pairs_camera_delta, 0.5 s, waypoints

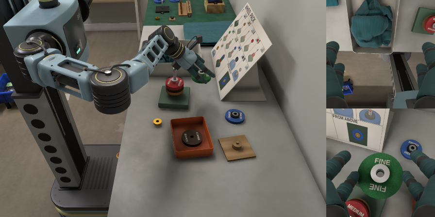R 151 -141 974, 71 39 59, 26 64 -73, 82, tips 19 -49 131, 19 49 131, -19 41 133, -19 -42 133. L 47 -498 1040, 3 75 66, -1 66 -75, 112, tips 19 66 131, 19 -66 131, -19 -66 131, -19 66 131. Base. Camera 716, -3 -75 -66

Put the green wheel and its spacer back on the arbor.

R: position x=-74 y=-56 z=-13 rotation rx=+0.2 ry=+8.6 rz=+8.0 thumb thumb_x=+0 thumb_y=+0 thumb_z=+0 index index_x=+0 index_y=+0 index_z=+0 middle middle_x=+0 middle_y=-11 middle_z=+0 ring ring_x=+0 ring_y=+12 ring_z=+0 | L: position x=+0 y=+0 z=+0 | base forward=+0 left=+0 turn_left=+0.0
